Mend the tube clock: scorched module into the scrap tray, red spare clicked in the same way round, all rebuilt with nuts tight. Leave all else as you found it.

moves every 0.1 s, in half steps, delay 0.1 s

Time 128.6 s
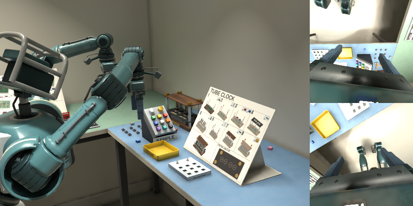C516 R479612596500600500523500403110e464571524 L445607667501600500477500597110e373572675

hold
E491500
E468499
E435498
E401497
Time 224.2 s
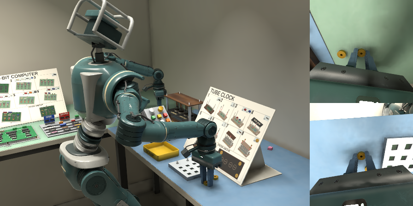C516 R539677576500600500440500580022e476607538 L498676807501600500488500599022e429597793

L500504500
R500502500500500500516 L500502500499500501516
hold
R501500501
L500498500
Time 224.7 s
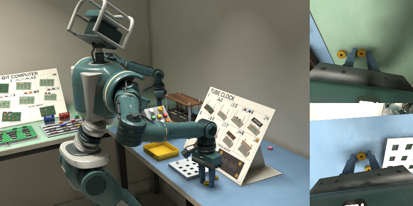C516 R539677576500600500440500580038e476607538 L498676807500600500488500599036e429597793

R500494500 L500496500
R500474500 L501482499
R500448506e496506501 L500464500
R505428534e516504501 L500452500
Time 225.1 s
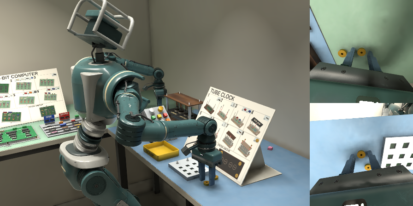C516 R539673577500600500440500580038e476606538 L499674807500600500488500599038e429597793

R512420564e548500506 L500446500
R516418588 L501438501
R519420599 L503430500500500500503
R519422605 L504430493500504500500
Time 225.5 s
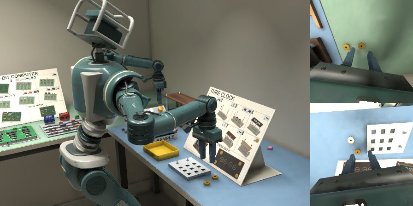C516 R542656591501600500440500580038e484606539 L498661807500600500488500599039e427592793

R521422606 L509432486500510500504
R521422606500498500500 L511436477500516500500e504472496
R519422608500498500497 L517438469500520500507
R518422606 L521444462500526500500
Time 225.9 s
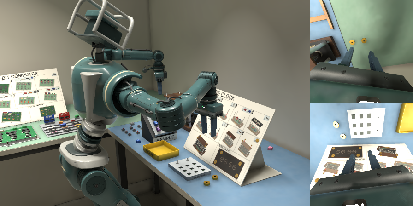C516 R547637616501600499439501579035e513597551 L501645802501600500498500600052e426586792

R519422605 L526450458500530500509
R521422606e580440590 L529458449499536501500
R521422606501498501500e567434594 L531464444499538501510
R521422606 L533470442500540500500
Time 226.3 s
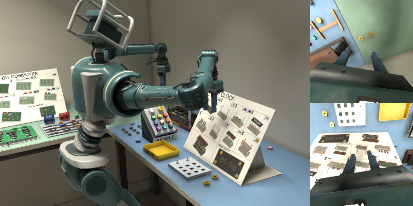C516 R550623636500600499439501579035e528588564 L506637793500600500520500598066e430583791

R519422605 L534472441500540500510
R519424608 L533474439500542500500
R521428609501498499497e522440610 L533476439500542500510e537482486
R521436612500498500497e506430612 L533478439500542500500e538480482
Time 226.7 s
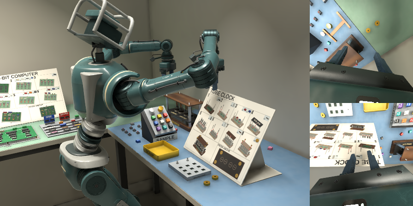C516 R555606659500600500439500579035e538575586 L513631781500600501549499587084e437580789

R522442616e497434619 L534478438497542500509e540484480
R522460622 L536480439497542500500
R523488623 L534484441500540500510
R523532615 L533486439500540500500
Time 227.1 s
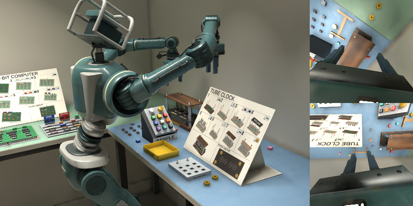C516 R559595684499600499438500579032e539563612 L520626768500600500573500568102e446577785

R521572598501498499500 L531488444500538500500
R515604569 L521504462500528500500
R511624545 L511520480500514500500
R507630524 L504524490499506499500
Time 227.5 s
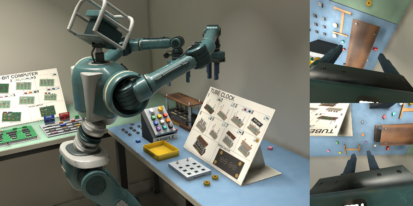C516 R563611702499600500438500578032e539568632 L525625758500600501587500549108e454576780

R504622510 L504520493499504499500
R501596501 L503510497500502500500
R500564500501500499500 Le500494497
R499532499
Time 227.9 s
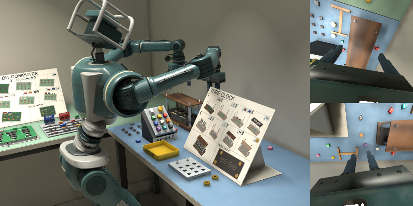C516 R564634705500600500437500578032e543579633 L526629756500600500588500547108e455578780

hold
hold
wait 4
L504522490
L507542482
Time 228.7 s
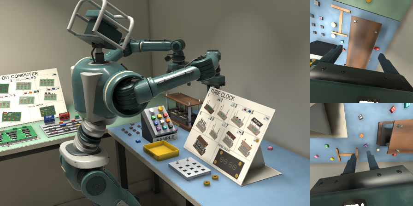C516 R564636704500600500437500578032e544581632 L526629756500600500588500547108e455577780

L507552482
L507550487
L504544493
L501534499
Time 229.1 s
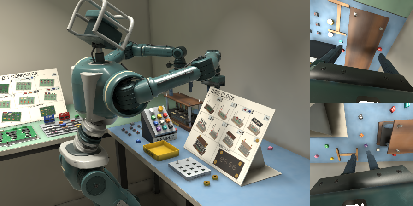C516 R564636704500600500438500578032e544581632 L527638753500600500588500547108e458581780

L500520500
hold
hold
L500498500500500500480
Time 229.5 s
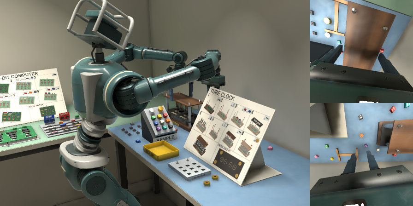C516 R564636704500600500438500578032e544581632 L528643753500600500588500547108e458584780

hold
hold
hold
hold
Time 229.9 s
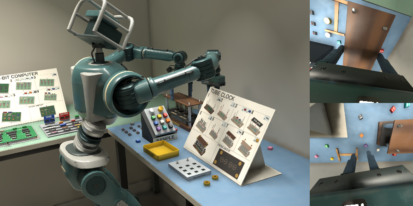C516 R564636704500600500438500578032e544581632 L528643753500600500588500547099e458584780

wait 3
L500484500e500486497
L500466500
L500454500
L496454504
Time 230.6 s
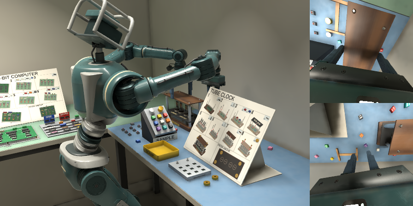C516 R564636705500600500437500578032e544581632 L528640753500600500588500547099e458581780

L476456524
L450462546
L426476570e418494539
L412492584e401502542
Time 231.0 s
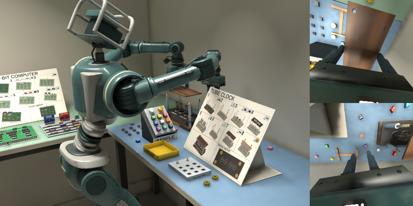C516 R564636704500600500438500578032e544581632 L522631758500600500588500547099e452578782

L403500590e395514539
L403500590e394520532
L403500590e395522522
Re497494503 L406502590e398526516
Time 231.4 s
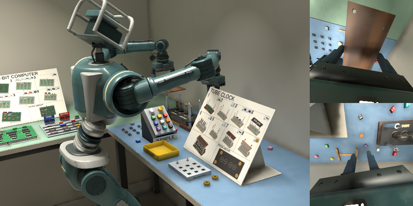C516 R564636705500600500437500578032e544581632 L503630776501600500588499547099e429581791

L408510589e404532508
L408518586e411530501
L413530580
L419542575
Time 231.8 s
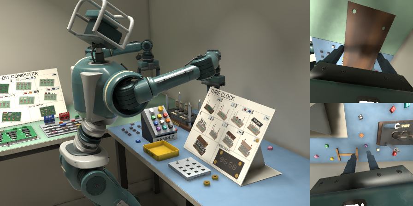C516 R564636704500600500437500578032e544580632 L483632795501600500588499547099e409587793

L432564562
L449584548
L472598528
L489604511
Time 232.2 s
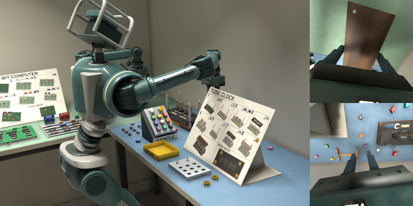C516 R564636704500600500437500578032e544580632 L468648810500600500588500547099e395595791

L496604501
L500596500500502500500
L500574500
L500552500e510502501
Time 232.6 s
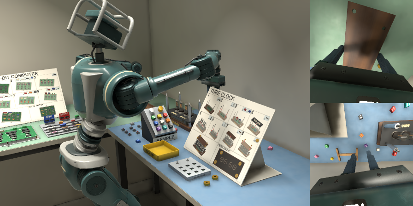C516 R564636704500600500438500578032e544580632 L467667810500600500588500547099e396598791

R500500500 L500534500e507500501
L500524500e507500501
L499514499e503502503
Le499500501
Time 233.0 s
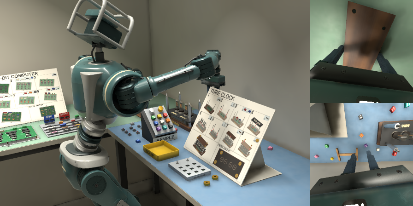C516 R564636704500600500437500578032e544580632 L467676811500600500589500546099e398598792

hold
hold
L500502500
L500504500
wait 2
L500504500500500500511
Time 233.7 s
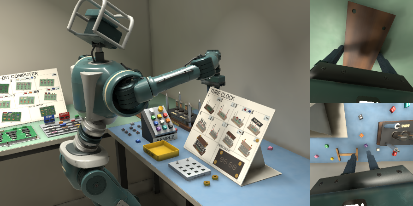C516 R564636704500600500437500578032e544580632 L467676810500600500589500547099e398598792

hold
hold
hold
R497498508 L504490499
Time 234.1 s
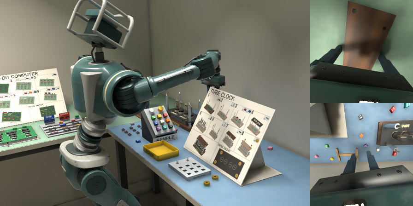C516 R564636704500600500437500578032e544580632 L467677810501600501589499546110e398598792

R489494523 L507466496
R481492535 L520446483499500501487
R479490541 L540438461
R473488547 L560438444500500500479
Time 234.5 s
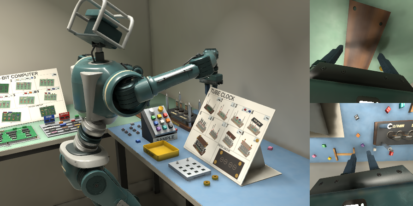C516 R561635710500600500437500578032e543579636 L470669808500600500588500547100e398598792

R470486552 L564438440e545472506
R469486556500498500500 L563438438500498500484e551470506
R471490556 L563436438e555474505
R473496552 L563438438500500500485e561472502
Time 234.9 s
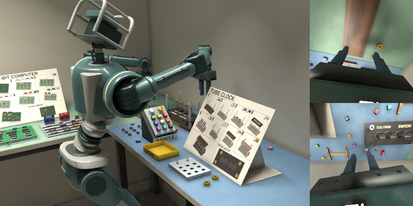C516 R555632721500600500437500578032e538579647 L483655795500600501588500547072e407593793

R473502547 L563438438e565466498
R480510537 L564436440500500500484
R489520523 L564436440
R496524510 L564440440499498499484
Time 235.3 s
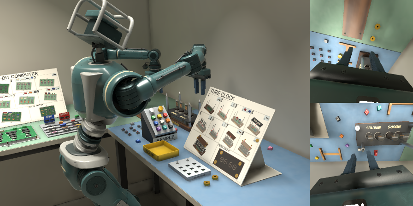C516 R550634730500600500437500578032e533581658 L498640780500600501588500547047e424584792

R499516504 L563444438
R499508501 L551466449500500500494
L533504468
L514524486
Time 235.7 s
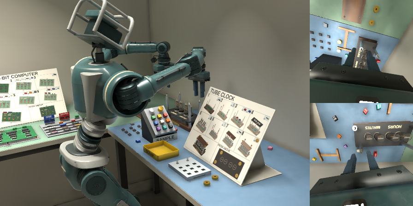C516 R550636731500600500437500578032e533582658 L508633770500600501588500547032e435580790

L504518496
hold
L500500500
hold
hold
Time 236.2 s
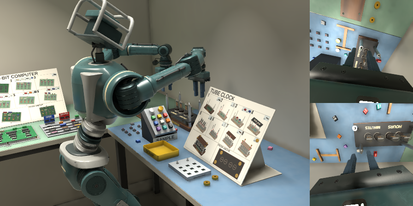C516 R550636731500600500437500578032e533582658 L509636769500600501588500547032e437581789

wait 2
R500518500500500500497 L500518500500500500497e500500500
R501536501500500500496 L500536500500500500495e501506501
R501546501 L500544500
R501544501 L500544500
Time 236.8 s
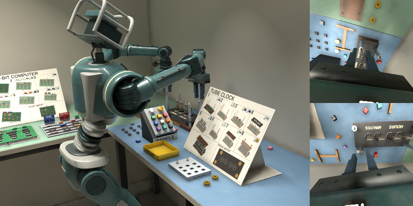C516 R550640731500600500437500578028e533584658 L509639769500600501588500547027e437582789

R500542500 L500544500
R500536500 L500538500
R500522500500500500497 L499522501
hold
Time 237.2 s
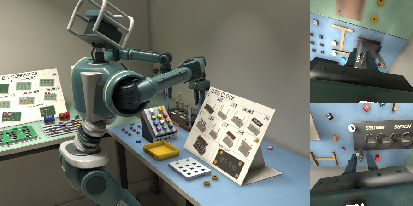C516 R550649731500600500437500577028e534588658 L509648769500600501588500547027e438586790

R500500500 L500500500
R500500500500500500482 L501500499500500500480
hold
L500500500
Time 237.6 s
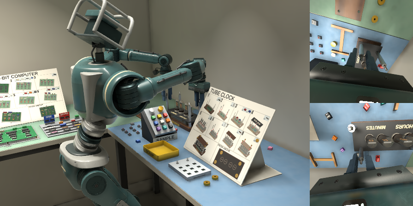C516 R550650731500600500437500577016e534589658 L509649769500600501588500548022e438586790

hold
hold
hold
R500478500 L500482500
R500458500 L500464500
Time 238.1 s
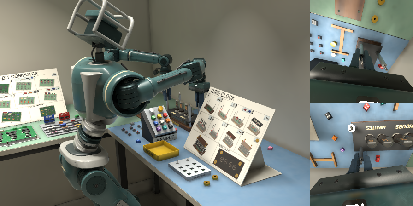C516 R550650731500600500437500577012e534588658 L509649769500600501588500548013e438586790

R500448500 L500456500
R500452500 L500456500
R500450500 L500456500e499480496
R500450500 L500456500e497474494
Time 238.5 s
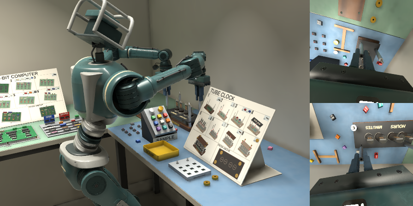C516 R550640731500600500437500578012e533584658 L509641769500600501588500548013e437583790

R500450500 L500456500
R500450500 L501456499
R500448500 L500456500
R500444500 L501456501
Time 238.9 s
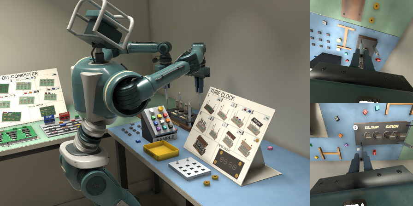C516 R550630731500600500437500577012e532579659 L509631769500600501588500548013e437579788

R499430496500498500500 L501456504
R496422490500492500500 L501458507
R486460466500478500500 L504466518
R475510440500464500500 L504476527
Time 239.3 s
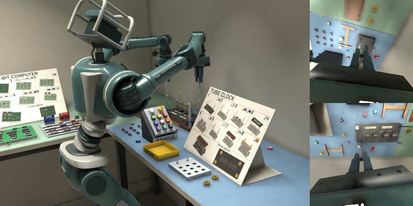C516 R549615730500600500435500576012e529573659 L509622769500600500588500547013e437576788

R471544425500456500500 L507506538
R468562425499454501500 L508542551500500500500
R466576426499454501500 L508570562e497526508
R468580425499454501500e533526422 L510578564
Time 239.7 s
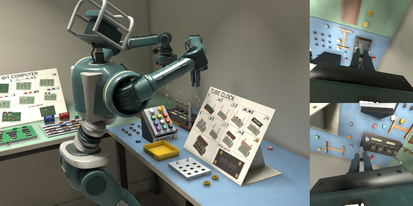C516 R543624714501600500413501550012e541575638 L511625779500600500588500547013e437579789

R466576423500454503500 L508576559
R466576423500454503500 L508576557
R468576425500454500500 L507578550
R468576425500454500500 L505580540
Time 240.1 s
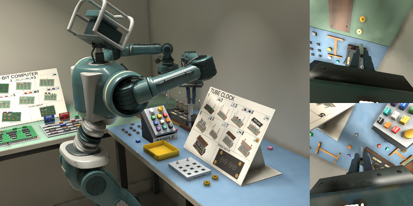C516 R536638700500600500402500522012e545580626 L513639790500600500588500547013e438584790

R469574429499456501500 L503574525
R471570436499460501500 L501564516e508518500
R479560453500472500500 L501550507e506514500
R490544476500488500500 L501534501e503512500
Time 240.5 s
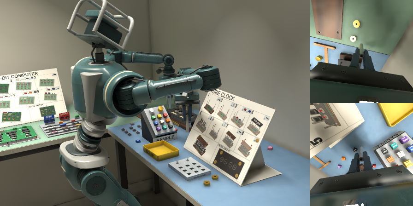C516 R530654685500600500401500490012e547587614 L514655797500600500588500548013e440591790

R497532494 L499526499
R500528500 L500520500
R501518501500500500500 L500512500
hold
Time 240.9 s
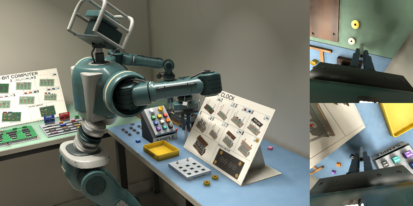C516 R528662682500600500401500484012e547591612 L514661797500600500588500548013e440593790

hold
L500502500
R500502500
R500504500
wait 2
R500506500500500500522 L500502500499500501521
hold
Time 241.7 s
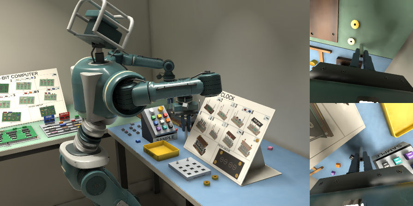C516 R528663682500600500401500484012e547592612 L514662797500600500588499548013e440593790

R500504500 L500502500
hold
hold
hold
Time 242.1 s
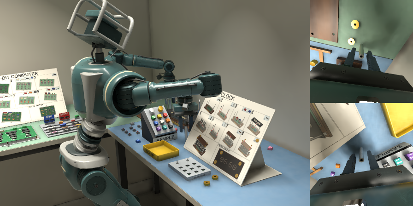C516 R528664682500600500401500484034e547592612 L514662797500600500588500548034e441593790

R500484500 L500488500
R500458500 L500464500
R503438517500488500500e496464510 L507444490
R508428545500466500500 L516434473
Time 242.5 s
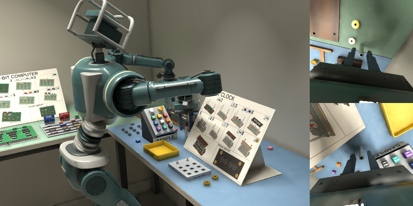C516 R528660682500600500401500484034e547590612 L514659797500600500588500548034e440592790

R514424571500448500500 L527432456500500500500
R517426582500438500500 L533432445500498500500
R518430586500434500497 L534434441e533466482
R516430588500434500500 L536436439500498500500e534462478
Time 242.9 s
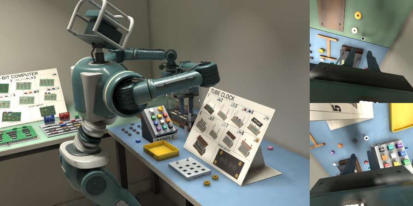C516 R531644695500600500412500453034e546583622 L518645789500600500588500548034e444587788

R518440589500432500500 L534448444
R518458589501432499500 L529468452500498500500
R514490571501446499500 L520490466
R508526540500470500500 L513508479
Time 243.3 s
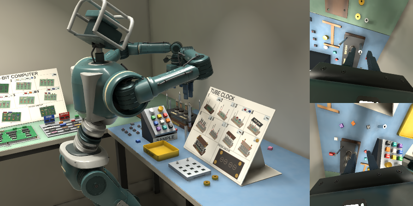C516 R535631714500600500445500416031e541580640 L525634777500600500587500549034e451581784

R504538513500488500500 L507514487
R503524503
hold
R500500500
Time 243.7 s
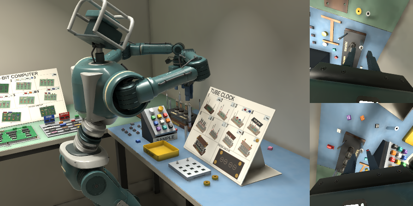C516 R536636719500600499458499409031e540584645 L527635773500600500587500549034e453581783

hold
hold
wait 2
R500518500 L500518500500500500496
R500534500500500500496 L500536500500500500494
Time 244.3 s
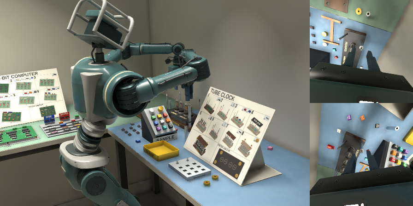C516 R536637719500600500457500410031e540584645 L527636774500600500587500549034e453581783

R501546499 L500546500
R500544497 L500544500
R499542499 L499544499e500514503
R499538499 L500538500e499508501
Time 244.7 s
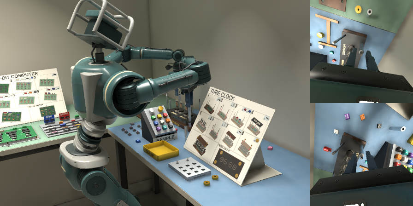C516 R536646719500600500457500410027e541588645 L527645773500600500587500549028e453585783

R500522500 L500522500
L500508500500500500497
L500500500500500500497
R500500500500500500480 L500498500500500500480
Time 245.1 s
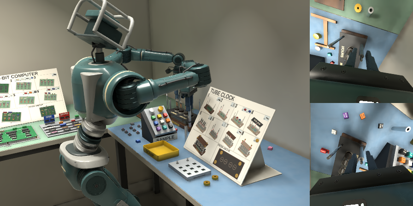C516 R536650719500600500457500410027e541590645 L527649774500600500587500549025e453587784

hold
hold
hold
hold
